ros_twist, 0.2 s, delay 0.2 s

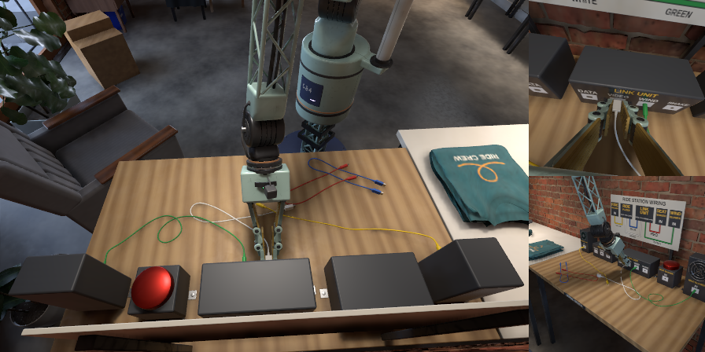R 818 408 76, 41 47 -78, 75 -66 0, 19. Camera 982 575 770, -39 -42 -82, -72 70 -1

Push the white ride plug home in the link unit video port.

twist: {linear: {x: -0.001, y: -0.006, z: 0.000}, angular: {x: 0.00, y: 0.00, z: 0.00}}
gripper: {position: 0.000}
